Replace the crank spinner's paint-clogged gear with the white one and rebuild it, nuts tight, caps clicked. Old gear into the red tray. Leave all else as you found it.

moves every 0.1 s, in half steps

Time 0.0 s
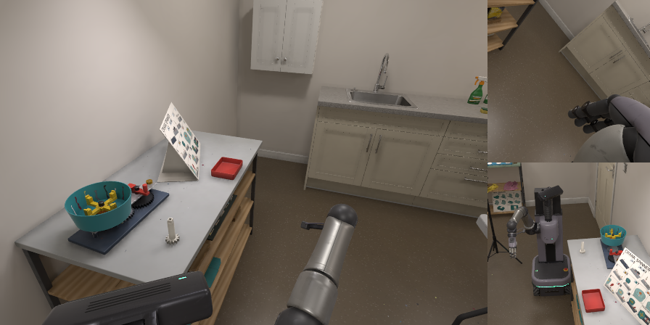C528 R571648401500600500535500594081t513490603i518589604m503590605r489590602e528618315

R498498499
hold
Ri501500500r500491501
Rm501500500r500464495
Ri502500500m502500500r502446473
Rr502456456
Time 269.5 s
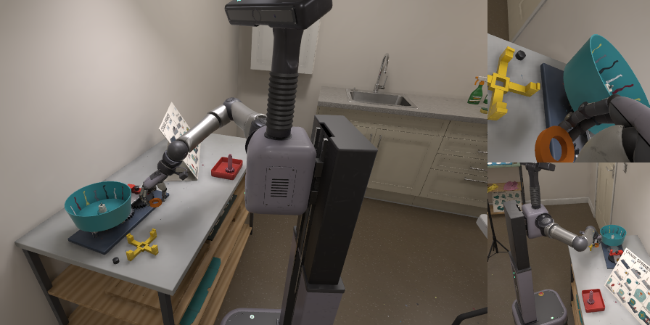C528 R427641444500600500409500459037t513514604i520563605m505563605r492536548e495577510

R449390483
R417414476t501511498r500501499
R394440471e420472454
R378454468
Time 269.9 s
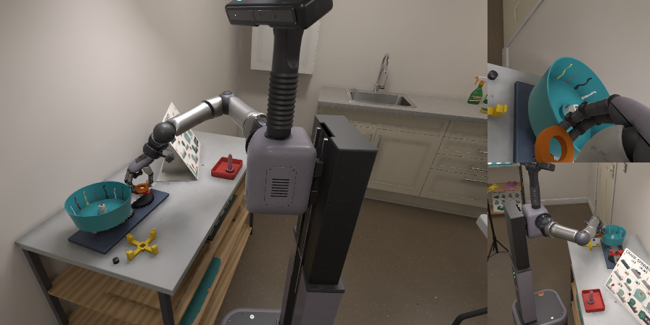C528 R416625441500600500409500459036t513514604i520563605m505563605r492536547e487570506

R374464467
R372468467
R382490470
R396524472
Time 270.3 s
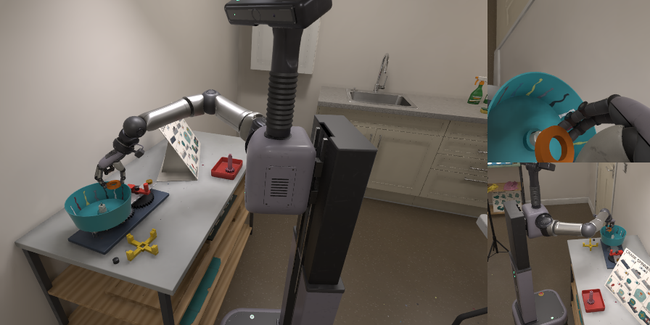C528 R396620436501600500409501459036t513514604i520563605m505563605r492537547e473567495

R423556479
R455570489e466538467
R482572497
R498568499
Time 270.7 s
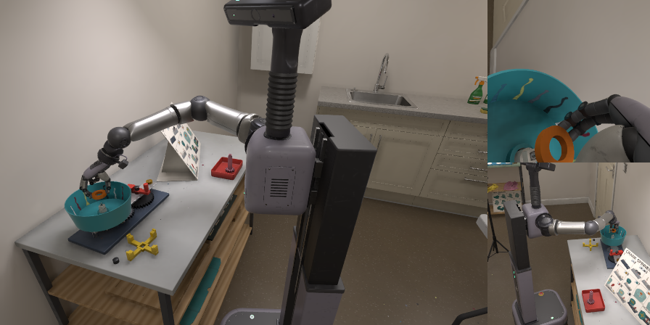C528 R386630434501600500409501459036t513514604i520563605m505563605r492537547e466572487

R502554499
hold
R501514496
hold
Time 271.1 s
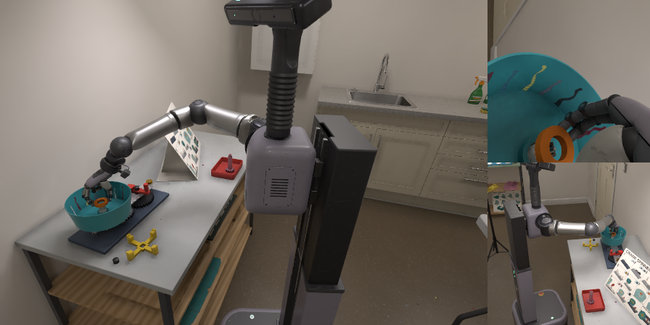C528 R386637434500600500409500459036t513514604i520563605m505563605r492537547e465575487

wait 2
R502500499
R504500499
R504502499499500502500
R504502499
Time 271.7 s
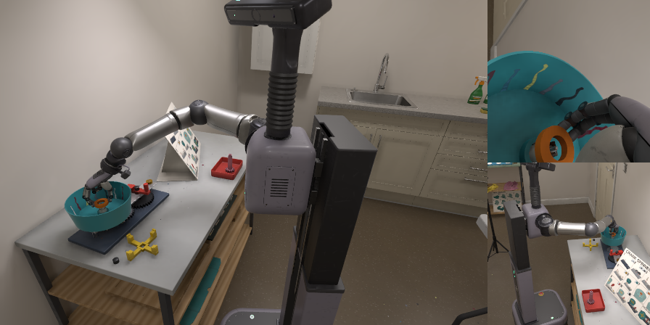C528 R386638434500600500409500459036t513514604i520563605m505563605r492537547e465575487

R501504498
R499506498
R499508498
R501506498
